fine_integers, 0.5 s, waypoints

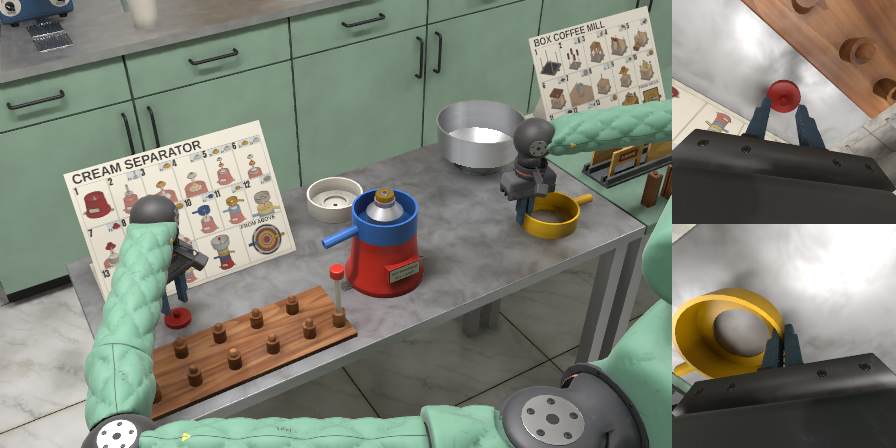R 681 -253 32, 0 0 -100, 20 98 0, 4. L 795 535 52, 0 0 -100, -41 91 -1, 35. Base. Camera -319 736 1046, 71 -36 -60, -48 -88 -3
68073,-25344,3166,3210,31236,-67,408,79545,53507,5165,-6549,30703,-73,3516,0,0,0

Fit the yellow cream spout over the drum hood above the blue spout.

69881,-11187,15089,3357,31237,-113,0,79549,53517,5150,-6548,30702,-73,3516,2,-1,3
